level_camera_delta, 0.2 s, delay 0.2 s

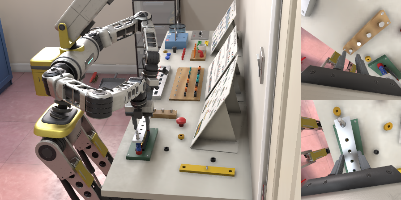R -83 896 1548, 3 99 17, 99 0 -16, 40. L -62 904 1808, -16 98 -6, 36 0 -93, 29. Base. Camera 986, -2 45 89, 100 5 0

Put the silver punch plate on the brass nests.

R500499500500500500511 L500501501 B500500500
